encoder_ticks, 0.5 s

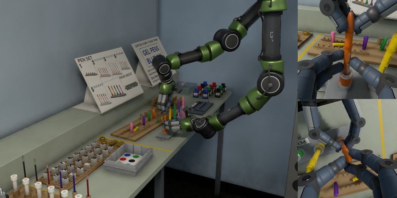R joints -43 42 38 -18 -104 -37, 520 166 987, 4 16 -99, 17 97 17, 0, tips 0 -7 144, 12 10 146, -12 1 143. L joints 5 -13 66 -66 51 144, 508 168 925, 99 0 -17, 0 -100 0, 7, tips 0 12 146, 12 -12 146, -12 -12 146. Torso joints 831. Base. Camera -115 1621 1545, 42 -85 -30, -90 -44 0
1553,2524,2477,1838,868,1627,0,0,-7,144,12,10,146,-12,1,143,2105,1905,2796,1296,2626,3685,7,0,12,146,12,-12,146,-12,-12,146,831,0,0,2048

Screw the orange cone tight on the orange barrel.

1594,2501,2521,2232,833,2420,0,0,3,139,12,-1,142,-12,-3,142,2105,1907,2794,1295,2626,3685,0,0,7,144,12,-7,145,-12,-9,145,831,0,0,2048
